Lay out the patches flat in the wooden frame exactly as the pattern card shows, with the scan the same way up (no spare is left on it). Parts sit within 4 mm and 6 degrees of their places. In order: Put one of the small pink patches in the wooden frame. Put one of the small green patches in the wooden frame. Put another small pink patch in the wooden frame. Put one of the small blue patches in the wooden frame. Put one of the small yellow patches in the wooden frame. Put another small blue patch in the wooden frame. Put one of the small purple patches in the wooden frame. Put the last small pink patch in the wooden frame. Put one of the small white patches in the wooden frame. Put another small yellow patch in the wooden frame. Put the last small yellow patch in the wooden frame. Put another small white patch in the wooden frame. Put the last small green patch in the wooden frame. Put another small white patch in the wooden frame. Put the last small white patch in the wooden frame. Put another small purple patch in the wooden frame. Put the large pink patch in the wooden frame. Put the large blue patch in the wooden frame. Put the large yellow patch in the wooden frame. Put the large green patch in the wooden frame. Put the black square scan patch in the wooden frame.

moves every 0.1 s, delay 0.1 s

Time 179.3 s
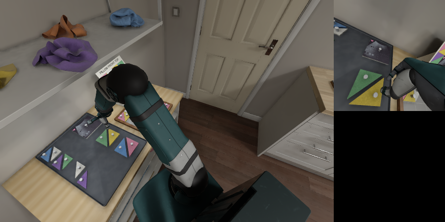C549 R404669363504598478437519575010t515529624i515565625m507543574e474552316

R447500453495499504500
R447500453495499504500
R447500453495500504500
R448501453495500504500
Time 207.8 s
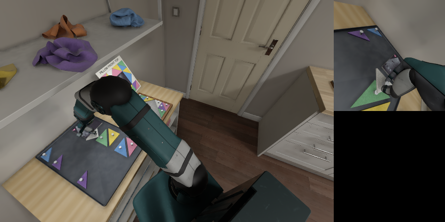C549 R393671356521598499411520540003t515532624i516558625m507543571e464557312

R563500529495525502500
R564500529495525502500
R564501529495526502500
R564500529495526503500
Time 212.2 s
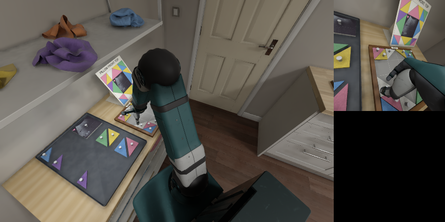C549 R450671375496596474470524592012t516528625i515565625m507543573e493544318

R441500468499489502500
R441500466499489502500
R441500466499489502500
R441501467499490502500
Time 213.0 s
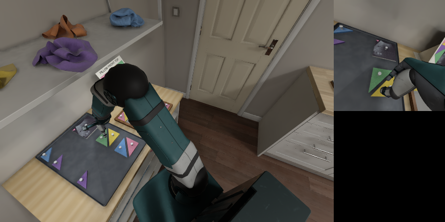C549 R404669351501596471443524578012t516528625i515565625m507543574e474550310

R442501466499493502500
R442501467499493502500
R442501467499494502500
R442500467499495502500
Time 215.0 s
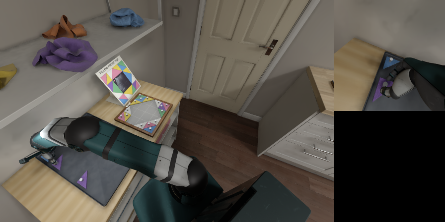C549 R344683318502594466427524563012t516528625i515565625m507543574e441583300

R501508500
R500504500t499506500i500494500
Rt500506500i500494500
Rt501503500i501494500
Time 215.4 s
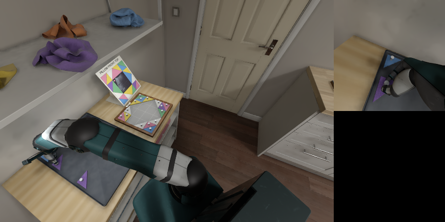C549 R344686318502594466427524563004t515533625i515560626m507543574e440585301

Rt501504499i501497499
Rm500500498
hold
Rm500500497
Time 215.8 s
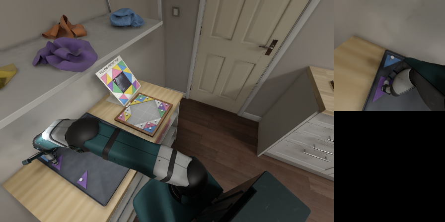C549 R344686318502594466427524563003t515534625i516560626m507544572e440585301

R500498500
R501488501
R505475503
R516466512502499499500
R528465522503497499500
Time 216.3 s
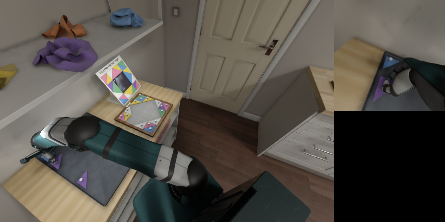C549 R345681319502594467427524564002t515534625i516560626m507544571e442581301

R540475533505497498500
R549489540505497497500
R553498543505497496500
R554500544506497496500
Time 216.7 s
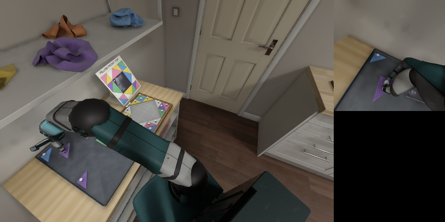C549 R360671331505596472425522562002t515534625i516560626m507544571e451567305

R554500544506497496500
R554500544505497496500
R554500544505498496500
R554500545505499495500
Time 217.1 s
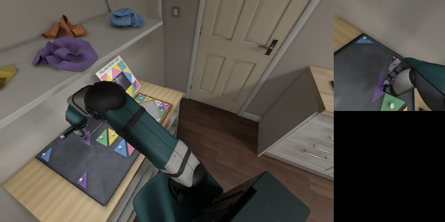C549 R382671349510598480423520561002t515534625i516560626m507544571e462559311

R554500545505499495500
R555500545504499495500
R555500546504499495500
R555500546504500495500
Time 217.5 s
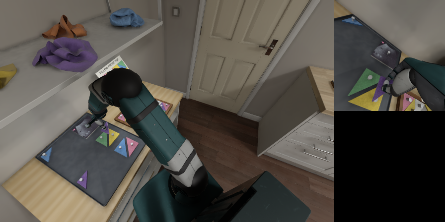C549 R405671366517598487424521561002t515534625i516560626m507544571e472554317

R555500545504500495500
R553503544504500495500
R544515537503500496500
R533527527502500497500
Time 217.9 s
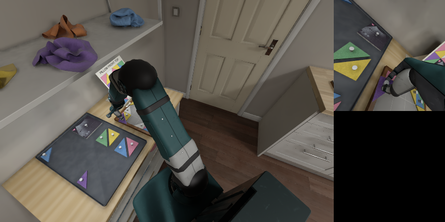C549 R427671384523597493425523562002t515534625i516560626m507544571e480553323

R520529517501500498500
R511523510
R505513505500501500500
R502506503
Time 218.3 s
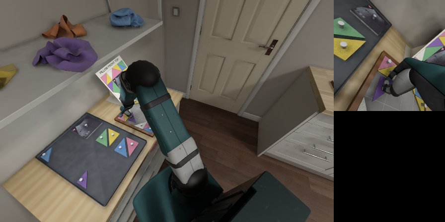C549 R437681392526596494426524563002t515534625i516560626m507544571e481558331

hold
R501501501
hold
hold
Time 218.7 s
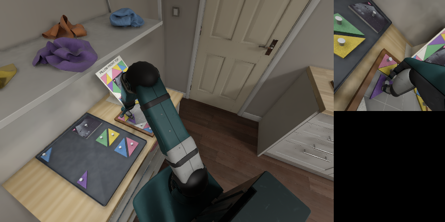C549 R437683392526596494427524564003t515534625i516560626m507544571e481559332

hold
R496500497500499500500
R493500493500497500500
R492500492500497500500
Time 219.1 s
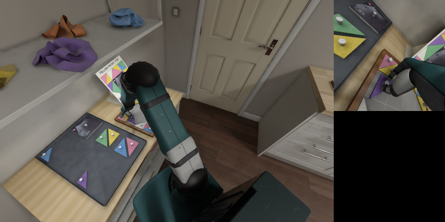C549 R436683392526596494426524563003t515534625i516560626m507544571e480559332

R493500493500498500500
R495500496
R497501498500499500500
hold
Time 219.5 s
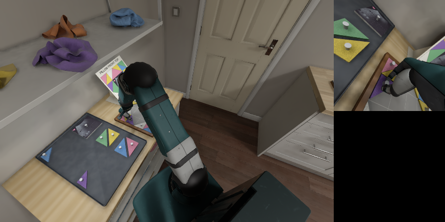C549 R434683389527596495424524561003t515534625i516560626m507544571e479559330

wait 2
Rt500501500i500499500
Rt500501500i500501500
Rt500498500i500502500
Rt500496500i500505500
Rt500495500
R500500500
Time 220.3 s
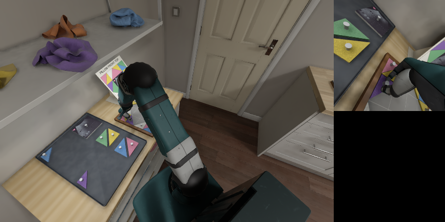C549 R433683389527596495424524561006t515531625i516561625m507544571e479559330

Rt500498500i499505501
hold
R500495500i499506500m500500502
R500486500i499506500
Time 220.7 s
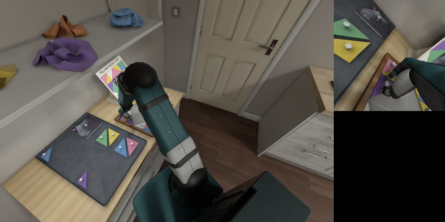C549 R433683389527596495424524561010t515528625i516564625m507544571e479559330

R501477498498504501500i499502500
R503472495494512502500t500500499i500499500m499500502
R505478492490522503500i500497500
R506489489487529503500
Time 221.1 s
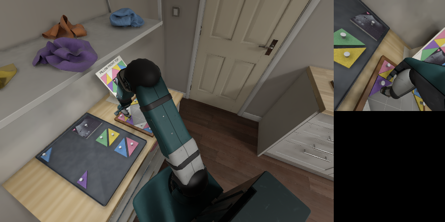C549 R434674388524596487431526568012t515528625i515567626m506543573e482555327

R507498487485533503500m500500501
R508501485485535502500
R508501485486536502500
R508501484487536501500
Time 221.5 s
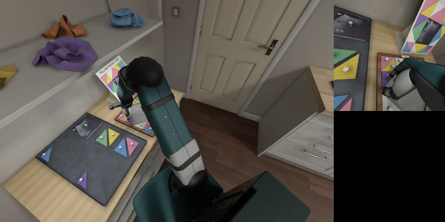C549 R436672380507591460467540586011t515528624i515565625m506543574e484553326

R508501484488536500500
R509501483488536498500
R509501482489536497500
R508501481490537496500
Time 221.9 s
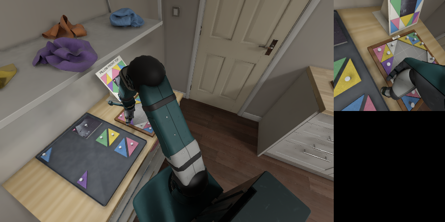C549 R439672373482584448514554583011t515528624i515565625m506543574e485552324

R508500480491537495500
R507500480491536494500
R507500479492536492500
R507500478493536491500
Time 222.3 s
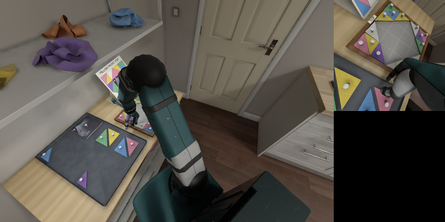C549 R441672365461579453556561556011t515528624i515565625m506543574e485550322

R506499477494536489500
R506499477495536488500
R505500476496535486500
R505499476498535485500
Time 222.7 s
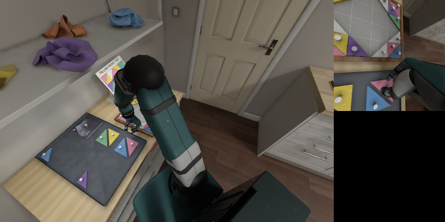C549 R443672356453583470584552514011t515528624i515565625m506543574e484548318

R504499477500534483500
R503501477501532483500
R503508481502526484500
R502518487501518488500
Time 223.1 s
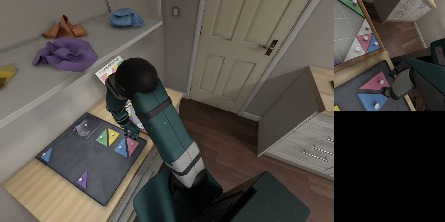C549 R445673347464593490591532472011t515528624i515565625m506543574e480548315

R502521494501510493500
R501514498
R501506500
R501502501500500500500
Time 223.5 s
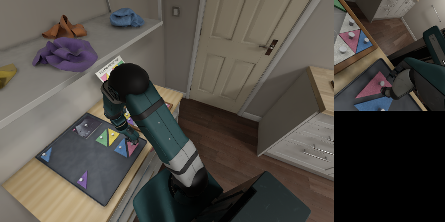C549 R446680344472596495589524460011t515528624i515565625m506543574e475553317

hold
hold
hold
R500505499
R500510499
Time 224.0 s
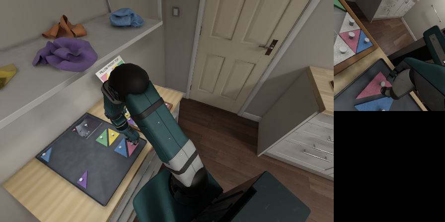C549 R446680344472596495589524460011t515528624i515565625m506543574e475553318

R501513500
R501511500t500504500i500495500
R501507500
R500504500i500495500
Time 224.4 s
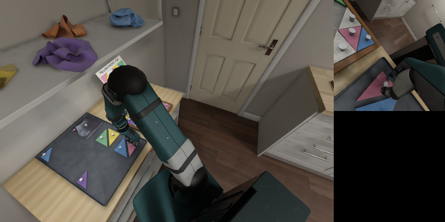C549 R446684344472596495589524460010t515529624i515565626m506543574e473555319

Rt500503500i501494500
Rt500503500i501495500
Rt500499500
Rt500502499i500497498m500500499
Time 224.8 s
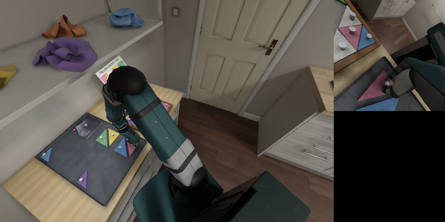C549 R446685344472596495589524460004t515532624i516559626m506543574e472556320

Rm500500497
Rt500506499i500496499
R500498500m500500497
R500489500m500500497
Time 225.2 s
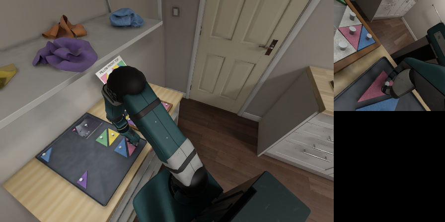C549 R446686344472596495589524460004t515532624i516558625m506543572e472556320

R500477502500499501500t501503500
R500464511499494506500
R501458521499487510500
R500470534499479515500
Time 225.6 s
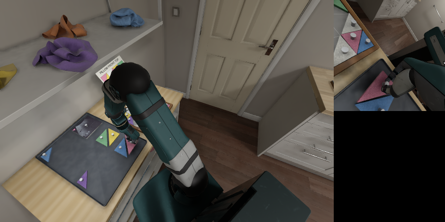C549 R446677346469595494589527463003t515532625i516558626m506544569e477551317

R499487544500471518500
R497498549503467519500
R496501549505466517500
R495501547507465515500
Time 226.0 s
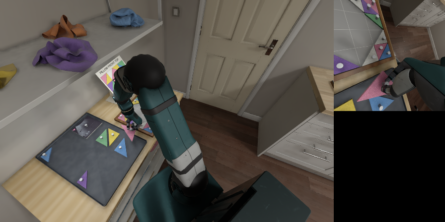C549 R445668362452585479587548497003t515532625i516558626m506544569e486548319

R495501545509464512500
R495501544510464510500
R495500544511464508500
R494500543512464506500
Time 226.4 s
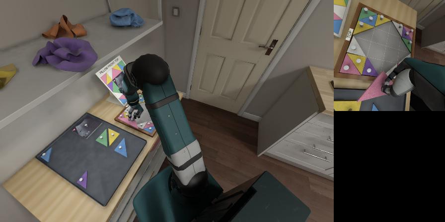C549 R444668381453580462566560544003t515532625i516558626m506544569e487552327

R493500542513464505500
R493500540514464503500
R493500539515464501500
R493500539515464499500
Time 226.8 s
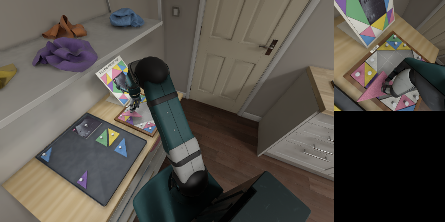C549 R442668398469584456529553580003t515532625i516558626m506544569e487557333

R493501537516464498500
R493505536516466497500
R494512532516469496500
R495524523512478496500
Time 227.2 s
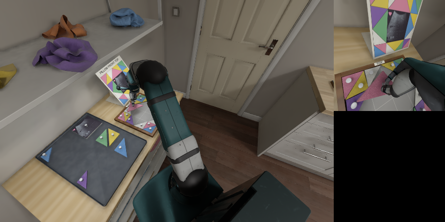C549 R440669414493593465485534593003t515532625i516558626m506544569e486563339

R497532512507488498500
R497530504503495499500
R497521500
R498511499
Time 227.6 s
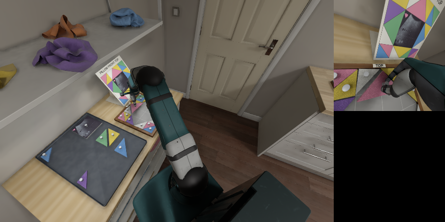C549 R440680421504597475466524591003t515532625i516558626m506544569e484571344

R499506499
hold
hold
R500501500500500500500
